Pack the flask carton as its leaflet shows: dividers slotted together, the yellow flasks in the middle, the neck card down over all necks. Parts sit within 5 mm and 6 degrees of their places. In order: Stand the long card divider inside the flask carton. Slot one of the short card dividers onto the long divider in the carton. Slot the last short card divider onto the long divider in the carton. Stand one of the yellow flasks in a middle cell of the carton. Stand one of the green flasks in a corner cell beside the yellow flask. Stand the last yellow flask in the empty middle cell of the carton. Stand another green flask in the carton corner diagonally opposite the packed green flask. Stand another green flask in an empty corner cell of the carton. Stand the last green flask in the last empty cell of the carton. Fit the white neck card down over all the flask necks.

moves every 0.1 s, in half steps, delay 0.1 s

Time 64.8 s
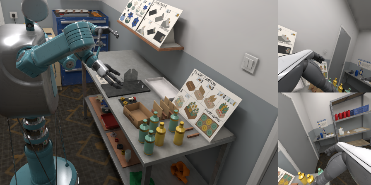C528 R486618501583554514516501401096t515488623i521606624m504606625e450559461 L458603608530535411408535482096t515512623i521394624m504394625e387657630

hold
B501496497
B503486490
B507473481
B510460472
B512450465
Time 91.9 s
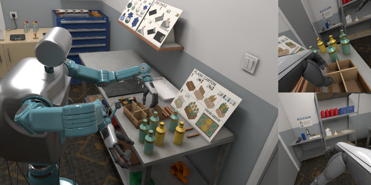C528 R504656419578561491490500401096t515488623i521606624m504606625e466596388 L528684554482594471423505563037t515480625i521427626m504427626e454664590

L511494517501464502500
L512496516501464502500
L512496516501464502500
L512498516501464502500
L512498516500462500500
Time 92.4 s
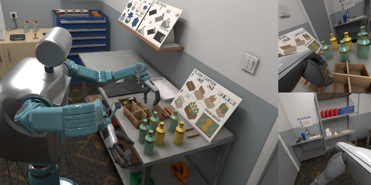C528 R504656419578561491490500401096t515488623i521606624m504606625e466596388 L532682558492594467406504534037t515480625i521427626m504427626e449667593

L512498516500462500500
L513498518501464502500
L513498518499464503500
L513498518499464503500
L513500518501464502500
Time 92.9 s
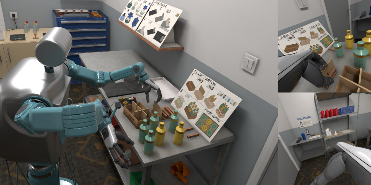C528 R504656419578561491490500401096t515488623i521606624m504606625e466596388 L536682562502594466400502501037t515480625i521427626m504427626e447668594

L515500516501464502500
L516500518500462500500
L517498520500462500500
L517500520499466503500
L516500518499472503500
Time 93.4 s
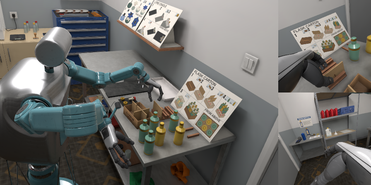C528 R504656420578561491490500401096t515488623i521606624m504606625e466596388 L540682567512594468405501468037t515480625i521427626m504427626e448669593

L510500512500482500500
hold
hold
hold
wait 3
L501528497t500492500i500507500m500506500
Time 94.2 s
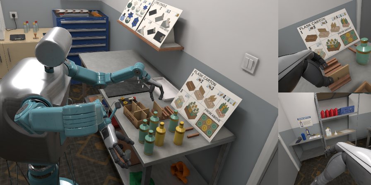C528 R504656419578561491490500401096t515488623i521606624m504606625e466596388 L542682570515594469409500458037t515480625i521427626m504427626e449669591

L502552496
L501556497t500492499i500507499m500506499
L500540500t500493499i500507499m500506499
L500520500i500506500m500506500
hold
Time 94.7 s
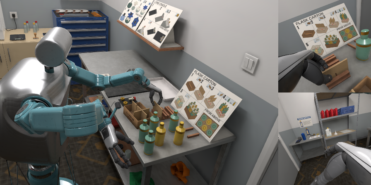C528 R504656420578561491490500401096t515488623i521606624m504606625e466596388 L542692569515594469409500458021t516471624i521435625m504434625e447673590

Lt500497500i500505500m500505500
L500500500t500497500i500506500m500505500
Lt500496500i500506500m500505500
Lt499496500i500506500m500505500
Lt499496500i500506500m500505500
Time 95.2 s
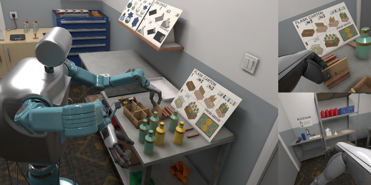C528 R504656419578561491490500401096t515488623i521606624m504606625e466596388 L542692569515594469409500458007t516466624i521444626m504442625e446673590

Lt500496500m500505500
Lt500499500i500503499m500501500
Lt501495498i500504498m500500499
Lt501491497i499506497m500501498
Lt501487495m500502498
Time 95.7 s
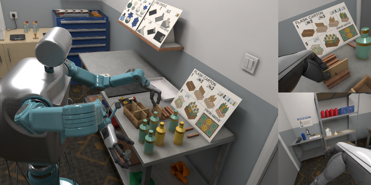C528 R504656419578561491490500401096t515488623i521606624m504606625e466596388 L542692569515594469409500458001t515465625i521450626m504447625e446673590

L500496500
L500476500t501488496i500504498
L500450500500502500500t501489497i500504498
L494436499501514502500
L489436497503526501500
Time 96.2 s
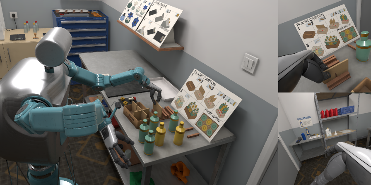C528 R504656420578561491490500401096t515488623i521606624m504606625e466596388 L542687569515594469409500458000t515464624i521450625m504448624e448672590

L483444496503534501500
L482454495503536501500
L481462496501536502500
L480470494501538502500
L480476494503538501500
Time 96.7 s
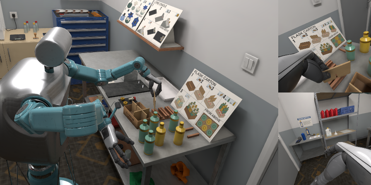C528 R504656419578561491490500401096t515488623i521606624m504606625e466596388 L538674568505595468401500485000t514464624i521451625m504447624e450664594

L479480492503538501500
L479484492503536501500t503489496i500502498
L477486493503536501500
L477488493502536499500
L478490495502538499500
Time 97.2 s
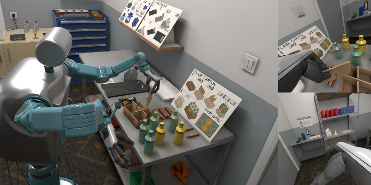C528 R504656419578561491490500401096t515488623i521606624m504606625e466596388 L532669566494596471402500519000t514464624i521451625m504447624e451660596

L479494492502538499500
L479496492503536501500
L479498492503536501500
L479498492502538499500
L479500492502538499500
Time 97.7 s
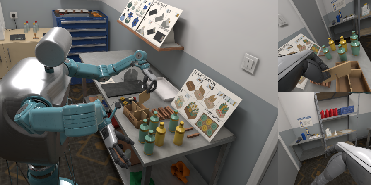C528 R504656419578561491490500401096t515488623i521606624m504606625e466596388 L526667564486596476414500551000t515464624i521451625m504447624e452658596

L479502492502536499500
L479506492502536499500
L480508494502536499500
L482510495502536499500
L485512495502530499500
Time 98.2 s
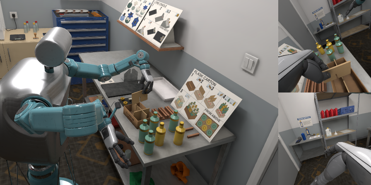C528 R504656419578561491490500401096t515488623i521606624m504606625e466596388 L520668563481597483433500574000t515464624i521451625m504447624e454656595

L491508496502518499500
hold
hold
hold
Lt503489497i500502499m500503499
hold
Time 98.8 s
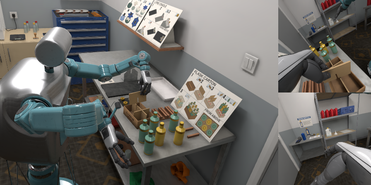C528 R504656419578561491490500401096t515488623i521606624m504606625e466596388 L518669562480597487448500585000t515464624i521451625m504447624e455656594

hold
L500502500500496500500
L502504499501492502500
L502504499501488502500
L501502497501488502500
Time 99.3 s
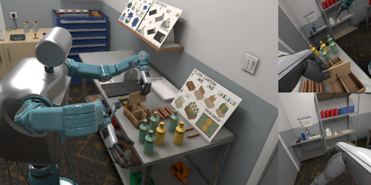C528 R504656420578561491490500401096t515488623i521606624m504606625e466596388 L518670562479597487445499584000t515464624i521451625m504447624e455657594

L499502498501488502500
L500504500501490502500
L500506500501490502500
L501508497501492502500
L499516498500494500500
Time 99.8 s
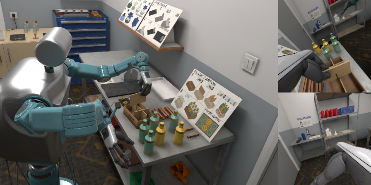C528 R504656419578561491490500401096t515488623i521606624m504606625e466596388 L518671562479597486437498578000t515464624i521451625m504447624e453658595

L499526498
L497530499
L495528496
L492522495
L492516495
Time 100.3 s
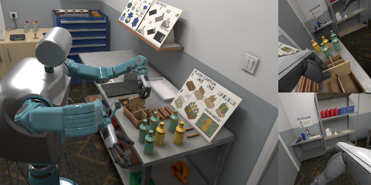C528 R504656420578561491490500401096t515488623i521606624m504606625e466596388 L517677561480597486435498576000t515464624i521451625m504447624e451662595

L493512497
L493510497
L497512499499500503500
L503512501499500506500
L506510501497500507500
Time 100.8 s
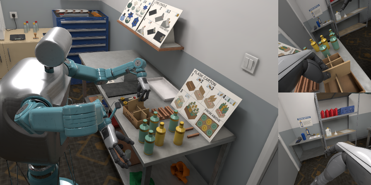C528 R504656419578561491490500401096t515488623i521606624m504606625e466596388 L516680560479597485435497576000t515464624i521451625m504447624e449664596

L504508502496500505500t504488496i499501499m501503498
L504506502498500504500
L505506504498500504500
L507508503498500504500
L505510504498500504500
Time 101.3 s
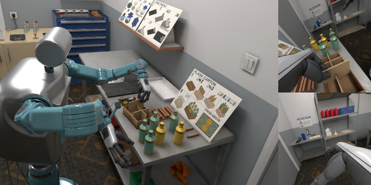C528 R504656419578561491490500401096t515488623i521606624m504606625e466596388 L517682561475595483435496576000t515464624i520450625m505448624e450664594

L504512502498500504500
L503518501498500504500
L503534501
L501546502
L500542500
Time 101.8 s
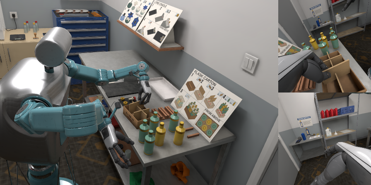C528 R504656419578561491490500401096t515488623i521606624m504606625e466596388 L517687561471594481435496576000t515464624i520450625m505448624e451664593

L500528500
L500514500
hold
hold
hold
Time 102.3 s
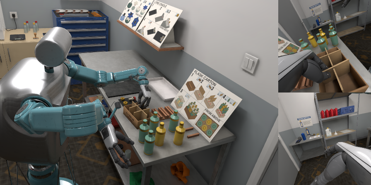C528 R504656419578561491490500401096t515488623i521606624m504606625e466596388 L518693561472594481435496576000t516464624i520450625m505448624e450667592

hold
L500502500500502500500
hold
L499502498499502503500t502489497
L499502498499502503500
L500502500500504500500
L500502500
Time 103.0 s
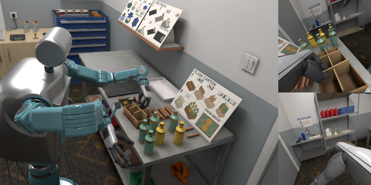C528 R504656419578561491490500401096t515488623i521606624m504606625e466596388 L517693561470594481436495577000t515464624i520450625m505448624e451666592

hold
L501502497500502500500
hold
L502502499500504500500
hold
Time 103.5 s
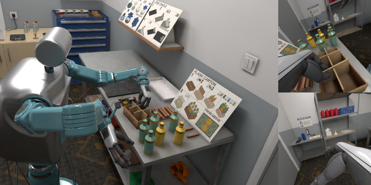C528 R504656420578561491490500401096t515488623i521606624m504606625e466596388 L518693561470594482438496578000t515464624i520450625m505448624e451666592

hold
L500502500500502500500
hold
L501502497500504500500
hold
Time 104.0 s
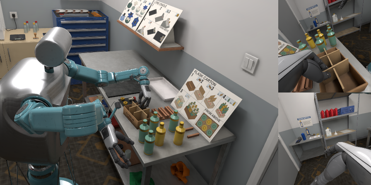C528 R504656419578561491490500401096t515488623i521606624m504606625e466596388 L518693561470594482440496580000t516464624i520450625m505448623e452666591

hold
L500502500500502500500
hold
hold
hold
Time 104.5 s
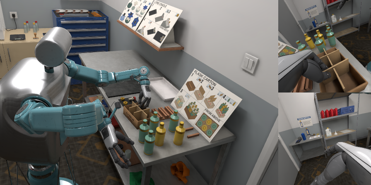C528 R504656419578561491490500401096t515488623i521606624m504606625e466596388 L518693561470594483442496581000t516464624i520450625m505448623e452665591

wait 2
Lt501494499i500501500m500501500
Lt500499500i500499500m500501500
Lt500501500m500499500
Lt500502500i500498501m500498500
Lt500502500i500496501m500497500
L500502500t500502499i500495501m500496500
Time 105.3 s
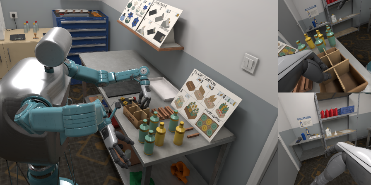C528 R504656419578561491490500401096t515488623i521606624m504606625e466596388 L518694561470594483442496581003t515467625i520450625m505447624e452665591

Lt500504499i500493499m500494500
Li500488500m500495501
Lt500501500i501488501m500496501
Lt500498500i501494500
Lm500498501
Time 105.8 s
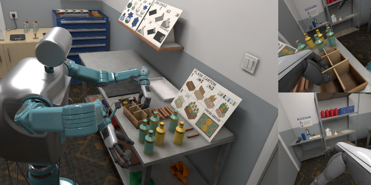C528 R504656419578561491490500401096t515488623i521606624m504606625e466596388 L518694561470594483442496581016t515470624i521438626m505440625e452665591

hold
hold
L502470499t500503500i500497500m500496500
L503440493499496503500t500508500i500491500m500491500
L511426479496484505500t500514500i500486500m500486500
L517432463491472508500t500517500i500483500m500484500
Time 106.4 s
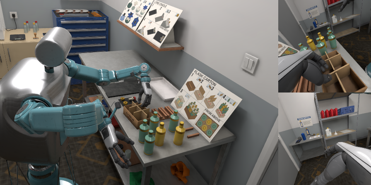C528 R504656419578561491489500401096t515488623i521606624m504606625e466596388 L518686560469593482440495580024t515473624i521434625m505433625e454663591

L522444456489466509500t500515500i500486500m500486500e510490494
L524456452489464509500
L524466447488464507500i500496500
L523474446486466509500
L524480445485466507500
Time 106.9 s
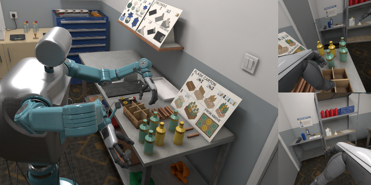C528 R504656420578561491490500401096t515488623i521606624m504606625e466596388 L524673547470588464419497558057t515490624i521417625m505417625e456661589

L525482446486464504500
L526486444486464504500
L525490442486466504500
L525492439485466502500
L526492436487466501500
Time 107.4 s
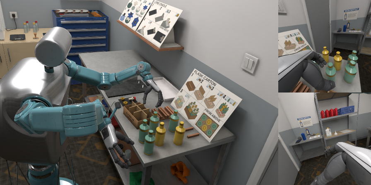C528 R504656419578561491489500401096t515488623i521606624m504606625e466596388 L531669531481581445405498530058t515490624i521417625m505417625e458665583

L525494435487464501500
L528496433486464500500
L529498430485466498500
L529500425485466498500
L530500424486468497500e509514450
